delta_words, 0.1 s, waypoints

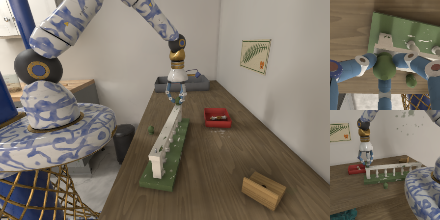R 49 256 747, -1 100 0, -53 0 -85, 25, tips 0 -21 146, 17 10 146, -18 10 146. Base. Camera 391, -2 38 93, 100 6 0

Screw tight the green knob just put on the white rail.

R up 1 ccw 2 close 15t500502499i498498499m503498499 B500500500
